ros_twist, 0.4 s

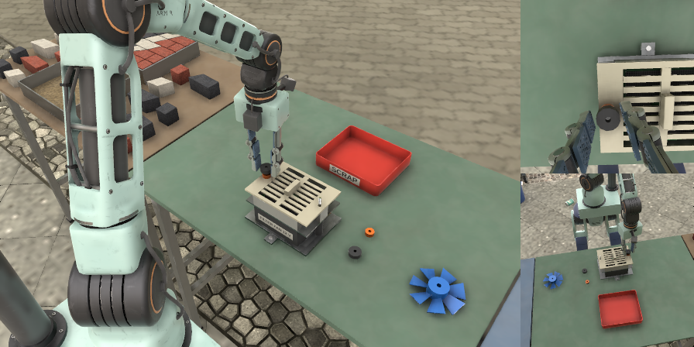R 464 127 132, 0 0 -100, 24 -97 0, 35. Base. Camera -88 -404 812, 52 52 -68, 67 -74 -6

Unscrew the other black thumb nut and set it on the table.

twist: {linear: {x: 0.000, y: 0.000, z: 0.001}, angular: {x: 0.00, y: 0.00, z: -0.01}}
gripper: {position: 0.017}
cmd_vel: {linear: {x: 0.000, y: 0.000}, angular: {z: 0.000}}
